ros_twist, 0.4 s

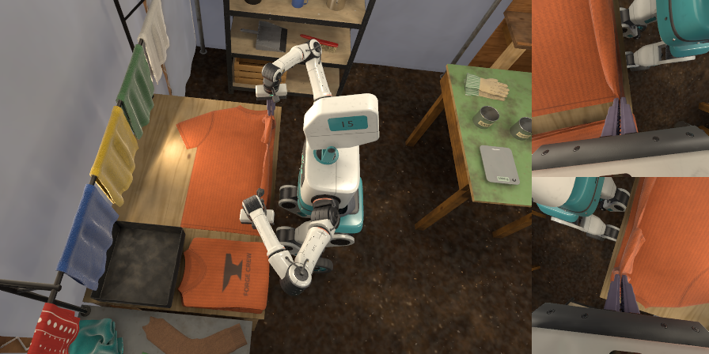R 304 -267 985, -6 -2 -100, 98 17 -6, 4. L 287 257 863, -18 0 -98, -98 -1 18, 3. Base. Camera 306 747 2304, -1 -46 -89, -99 -9 6

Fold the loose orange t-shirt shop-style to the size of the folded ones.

right_twist: {linear: {x: -0.139, y: -0.002, z: 0.004}, angular: {x: -0.01, y: 0.09, z: -0.25}}
right_gripper: {position: 0.006}
left_twist: {linear: {x: -0.025, y: -0.001, z: 0.002}, angular: {x: -0.01, y: 0.05, z: 0.00}}
left_gripper: {position: 0.002}
cmd_vel: {linear: {x: 0.000, y: 0.000}, angular: {z: 0.000}}
